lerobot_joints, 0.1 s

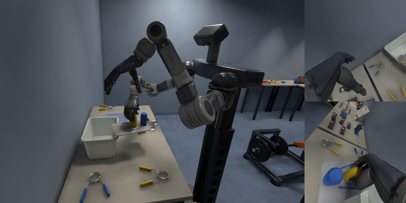R joints 37 63 -68 99 76 -79 -18, 467 -52 237, 0 0 -100, 35 94 0, 35, tips 16 21 124, 22 70 126, 4 71 126, -12 63 122, -27 65 109. L joints 39 97 -38 81 63 -112 28, 538 248 506, 0 0 -100, -100 0 0, 96, tips 15 12 123, 21 -106 124, 4 -106 125, -13 -107 122, -28 -104 102. Torso joints 687. Base. Camera 562 848 685, -21 -91 -35, -98 20 6
{"right_j1.pos": 37.0, "right_j2.pos": 63.3, "right_j3.pos": -67.5, "right_j4.pos": 98.8, "right_j5.pos": 75.7, "right_j6.pos": -78.7, "right_j7.pos": -17.5, "right_grip.pos": 36, "right_thumb_x.pos": 15.9, "right_thumb_y.pos": 21.1, "right_thumb_z.pos": 124.3, "right_index_x.pos": 21.8, "right_index_y.pos": 70.1, "right_index_z.pos": 125.6, "right_middle_x.pos": 4.3, "right_middle_y.pos": 71.3, "right_middle_z.pos": 125.6, "right_ring_x.pos": -12.3, "right_ring_y.pos": 63.0, "right_ring_z.pos": 121.7, "right_little_x.pos": -27.3, "right_little_y.pos": 64.8, "right_little_z.pos": 109.4, "left_j1.pos": 39.0, "left_j2.pos": 97.0, "left_j3.pos": -38.4, "left_j4.pos": 81.1, "left_j5.pos": 62.5, "left_j6.pos": -111.6, "left_j7.pos": 28.2, "left_grip.pos": 100, "left_thumb_x.pos": 15.1, "left_thumb_y.pos": 12.0, "left_thumb_z.pos": 123.1, "left_index_x.pos": 21.1, "left_index_y.pos": -105.7, "left_index_z.pos": 124.2, "left_middle_x.pos": 4.0, "left_middle_y.pos": -106.2, "left_middle_z.pos": 125.3, "left_ring_x.pos": -12.5, "left_ring_y.pos": -106.9, "left_ring_z.pos": 121.5, "left_little_x.pos": -28.1, "left_little_y.pos": -104.4, "left_little_z.pos": 102.2, "t1.pos": 686.9, "forward.pos": 0.0, "left.pos": 0.0, "turn_left.pos": 0.0}

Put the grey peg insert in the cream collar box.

{"right_j1.pos": 36.6, "right_j2.pos": 63.9, "right_j3.pos": -67.4, "right_j4.pos": 98.6, "right_j5.pos": 70.7, "right_j6.pos": -77.5, "right_j7.pos": -8.9, "right_grip.pos": 21, "right_thumb_x.pos": 19.3, "right_thumb_y.pos": 57.0, "right_thumb_z.pos": 111.3, "right_index_x.pos": 20.4, "right_index_y.pos": 47.9, "right_index_z.pos": 118.6, "right_middle_x.pos": 4.8, "right_middle_y.pos": 57.1, "right_middle_z.pos": 120.6, "right_ring_x.pos": -12.3, "right_ring_y.pos": 63.0, "right_ring_z.pos": 121.7, "right_little_x.pos": -27.4, "right_little_y.pos": 65.3, "right_little_z.pos": 109.4, "left_j1.pos": 39.0, "left_j2.pos": 97.2, "left_j3.pos": -38.3, "left_j4.pos": 80.9, "left_j5.pos": 62.6, "left_j6.pos": -111.6, "left_j7.pos": 28.1, "left_grip.pos": 100, "left_thumb_x.pos": 15.1, "left_thumb_y.pos": 12.0, "left_thumb_z.pos": 123.1, "left_index_x.pos": 21.1, "left_index_y.pos": -105.7, "left_index_z.pos": 124.2, "left_middle_x.pos": 4.0, "left_middle_y.pos": -106.2, "left_middle_z.pos": 125.3, "left_ring_x.pos": -12.5, "left_ring_y.pos": -106.9, "left_ring_z.pos": 121.5, "left_little_x.pos": -28.1, "left_little_y.pos": -104.4, "left_little_z.pos": 102.2, "t1.pos": 685.9, "forward.pos": 0.1, "left.pos": 0.0, "turn_left.pos": 0.0}
